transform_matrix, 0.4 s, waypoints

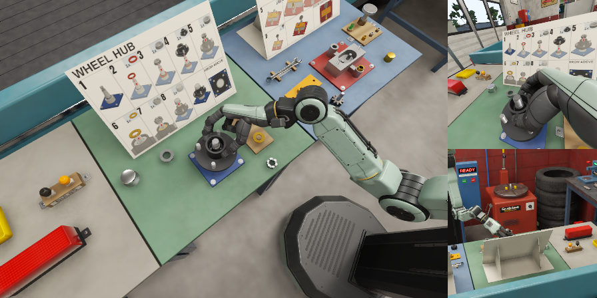R 697 87 112, 22 69 -70, 95 -31 -1, 48, tips 20 21 149, 31 88 150, 7 88 150, -13 52 67. Camera 555 319 709, 18 -35 -92, -87 -49 1
matrix: 0.218 0.952 0.216 0.697 0.661 -0.307 0.685 0.087 0.718 -0.006 -0.696 0.112; gripper: 0.048; thumb: 0.020 0.021 0.149; index: 0.031 0.088 0.150; middle: 0.007 0.088 0.150; ring: -0.013 0.052 0.067

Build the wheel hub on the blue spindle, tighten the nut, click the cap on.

matrix: 0.220 0.951 0.216 0.695 0.661 -0.308 0.684 0.086 0.717 -0.008 -0.697 0.112; gripper: 0.052; thumb: 0.019 0.019 0.148; index: 0.031 0.091 0.150; middle: 0.007 0.090 0.150; ring: -0.013 0.051 0.068
